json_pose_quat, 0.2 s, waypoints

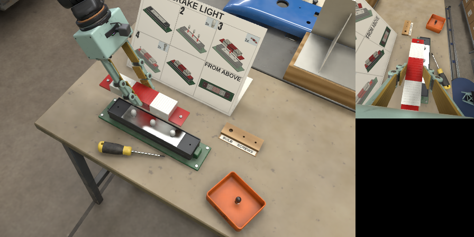R 759 -131 128, 1 -49 -87, -100 -1 -1, 54. Camera 286 -509 890, 49 26 -83, 51 -86 3
{"arm": {"position": [0.759, -0.131, 0.128], "rotation": [0.177, 0.685, -0.682, 0.184], "gripper": 0.054}}

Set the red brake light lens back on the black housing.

{"arm": {"position": [0.736, -0.166, 0.133], "rotation": [0.183, 0.683, -0.684, 0.182], "gripper": 0.048}}
